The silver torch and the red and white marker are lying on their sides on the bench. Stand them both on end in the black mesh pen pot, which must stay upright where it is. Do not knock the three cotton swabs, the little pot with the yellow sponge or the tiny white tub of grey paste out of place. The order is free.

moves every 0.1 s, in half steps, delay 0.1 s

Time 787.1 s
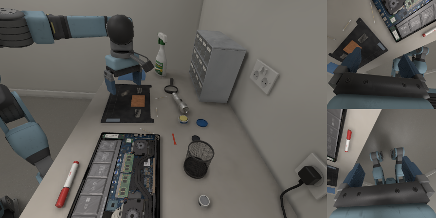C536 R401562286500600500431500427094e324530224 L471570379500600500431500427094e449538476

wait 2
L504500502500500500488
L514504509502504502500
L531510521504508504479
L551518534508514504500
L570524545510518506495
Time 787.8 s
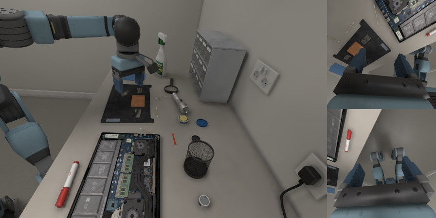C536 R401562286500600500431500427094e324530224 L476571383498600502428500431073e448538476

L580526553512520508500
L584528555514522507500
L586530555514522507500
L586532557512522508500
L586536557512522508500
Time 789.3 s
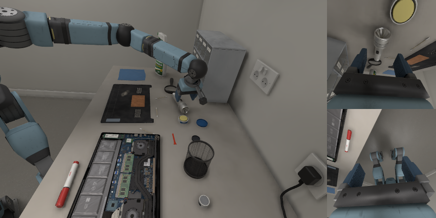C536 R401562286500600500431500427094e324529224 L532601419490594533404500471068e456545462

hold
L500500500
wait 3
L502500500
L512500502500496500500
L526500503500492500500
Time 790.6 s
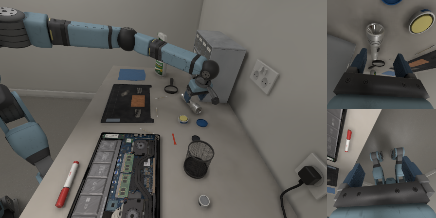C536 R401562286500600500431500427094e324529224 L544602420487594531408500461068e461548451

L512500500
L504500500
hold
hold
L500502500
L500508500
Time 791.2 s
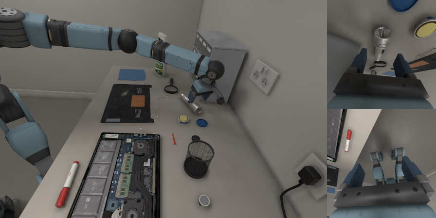C536 R401562286500600500431500427094e324529224 L548602420486594531409500460068e463548446

L502522500
L502538500
L502548500500498500500
L502552502
L502544502
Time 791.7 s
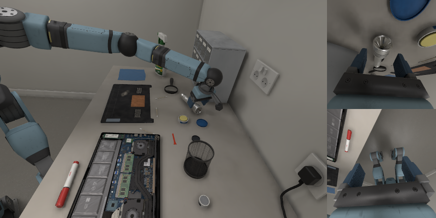C536 R401562286500600500431500427094e324530224 L548611421486594531409500459068e463551444

L502532500
L502518500
L500506500
hold
L500500500
hold
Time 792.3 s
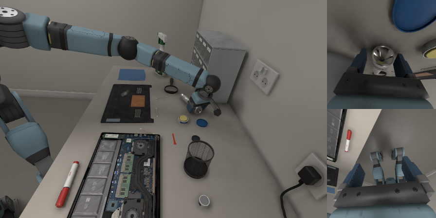C536 R401562286500600500431500427094e324529224 L549617421486594531409500459068e463554442

hold
L500500500500500500460
L500500500500500500460
L500500500500500500460
L500500500500500500460
L500500500500500500460
L500500500500500500490
L500498500500500500490
L500496500500500500490
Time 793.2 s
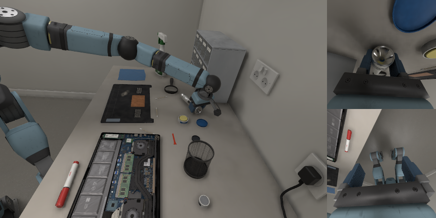C536 R401562286500600500431500427094e324529224 L549617421486594531409500459044e463554441

L500480500e500484506
L498456500
L498436494498500498500
L499424484494498496500
L497422470488496490500
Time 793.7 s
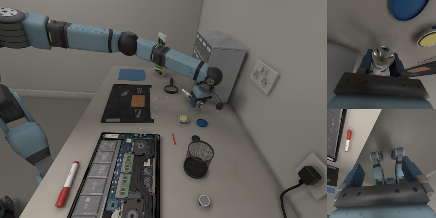C536 R401562286500600500431500427094e324530224 L548607420487595529409501459044e463550444

L496422450477494485500
L494424438473492481500
L493422434471492479500
L493424432469494479500e491476528
L493424432469494479500e493480522
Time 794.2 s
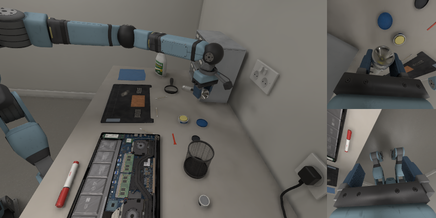C536 R401562286500600500431500427094e324530224 L547586405502600506412505452043e461545453

L493424432469492479500e491488520
L493426432469492479500
L495436434469492479500
L493450432469492477500
L493464432471494477500
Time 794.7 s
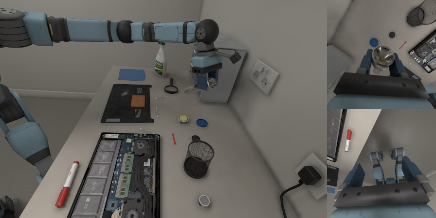C536 R401562286500600500431500427094e324530224 L545566386523595478418507444043e459541458

L493474432471494479500
L493478434469492479500
L493476434469492477500
L493476434469492477500
L493476432469494479500
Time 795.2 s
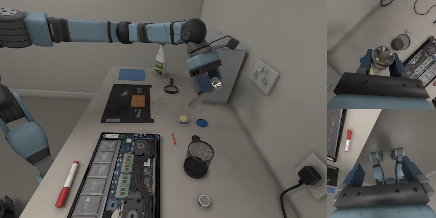C536 R401562286500600500431500427094e324530224 L544559367545577455424507436043e457543461

L493476434469494479500
L493478434471492477500e504506492
L491484432473492479500e507506484
L489492430473494481500e511512476
L489504430477496485500
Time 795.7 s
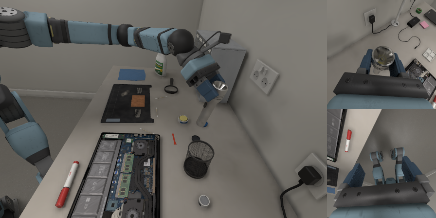C536 R401562286500600500431500427094e324529224 L542554348561552441429503429043e458545459

L491516436484496489500
L494514452490496492500
L495508474494498496500
L498502492498500498500
hold
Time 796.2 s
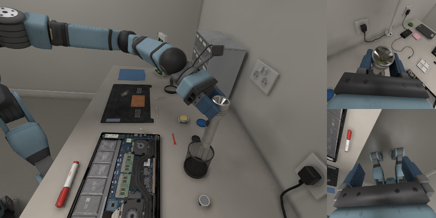C536 R401562286500600500431500427094e324530224 L540557335567539437431500427043e461550452

hold
L498504500
L498512500
L502534500
L504558500
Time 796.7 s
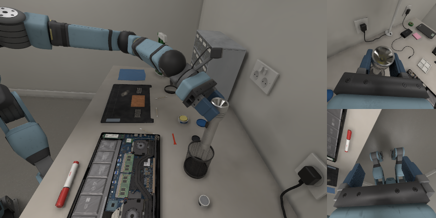C536 R401562286500600500431500427094e324530224 L540559335567539437431500427043e461551452

L506572500
L508576498
L506574498
L502566500e498520494
L502550502e498512498
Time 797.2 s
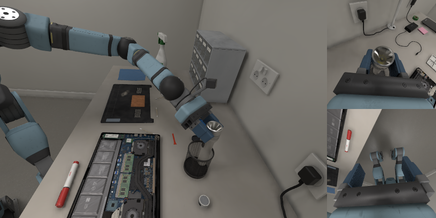C536 R401562286500600500431500427094e324530224 L541579335567539437431500427043e460557450

L500532500
L498516500
L500504500500500500521
L500500500
hold
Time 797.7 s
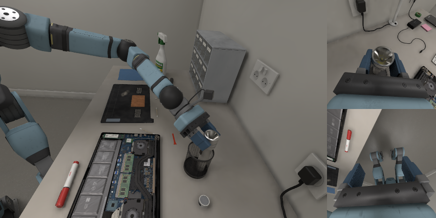C536 R401562286500600500431500427094e324530224 L542585335567539437431500427065e460560450

hold
hold
hold
hold
hold
